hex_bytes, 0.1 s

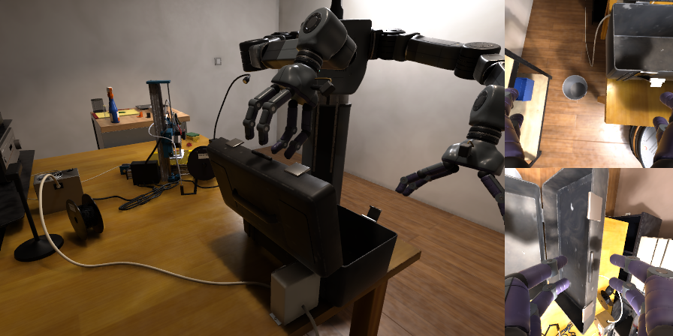R 38 184 615, -43 84 -32, -64 -54 -55, 69, tips 22 -44 174, 22 45 174, -22 45 174, -22 -45 174. L 457 357 596, -34 91 -24, -58 0 82, 151, tips 22 114 155, 22 -116 159, -22 -116 159, -22 116 159. Camera 537, 0 37 93, 100 1 0

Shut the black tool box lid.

7F782784F7E67F28458A8800800800800800800800800800800800800800800800800800800000800800800800800800800800800800800800
